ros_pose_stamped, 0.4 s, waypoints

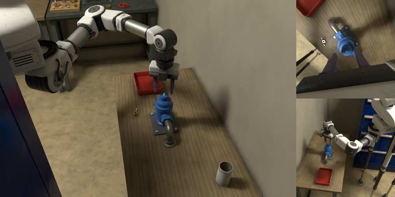R 648 -140 987, 0 0 -100, 71 -71 -1, 54. Base. Camera 146 -868 1662, 39 67 -63, 86 -52 -1
pose: {position: {x: 0.6483, y: -0.1404, z: 0.9875}, orientation: {x: -0.923, y: -0.384, z: 0.001, w: 0.003}}
gripper: {position: 0.0539}
base: {forward: 0.0000, left: 0.0000, turn_left: 0.000}

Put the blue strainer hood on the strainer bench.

pose: {position: {x: 0.6505, y: -0.1427, z: 0.9596}, orientation: {x: -0.923, y: -0.384, z: 0.000, w: 0.001}}
base: {forward: -0.0001, left: 0.0001, turn_left: 0.000}
